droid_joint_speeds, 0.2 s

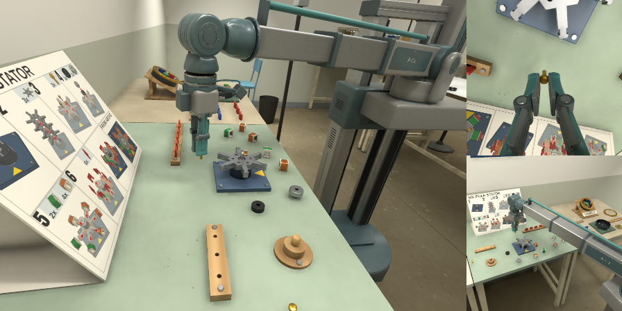R joints 68 93 186 200 0 -93 -1, 368 -784 949, 0 0 -100, 92 39 0, 10. Torso joints 636. Camera 885 -799 1204, -87 16 -47, 14 99 7

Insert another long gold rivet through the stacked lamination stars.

[-0.02, 0.01, -0.091, -0.091, 0.00, -0.04, 0.95, 1.00, 0.000]
